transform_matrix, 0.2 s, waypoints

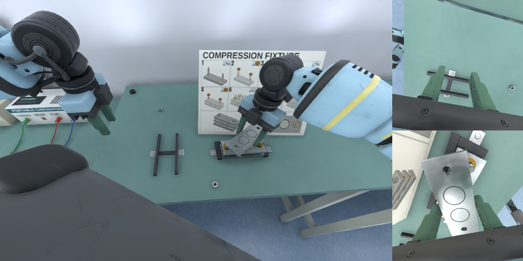R 528 4 94, -14 6 -99, -42 -91 0, 56. L 341 370 170, 0 0 -100, 88 48 0, 41. Base. Head 25 50. Camera 190 32 471, 59 27 -76, 42 -91 0
right matrix: 0.896 -0.421 -0.142 0.528 -0.417 -0.907 0.063 0.004 -0.155 0.003 -0.988 0.094; gripper: 0.056
left matrix: -0.483 0.875 0.005 0.341 0.875 0.483 -0.003 0.370 -0.005 0.003 -1.000 0.170; gripper: 0.041
base: 0.000 0.000 0.000
head: 0.432 0.869

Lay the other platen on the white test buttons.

right matrix: 0.829 -0.544 -0.135 0.528 -0.536 -0.839 0.090 0.005 -0.162 -0.002 -0.987 0.096; gripper: 0.046
head: 0.430 0.869
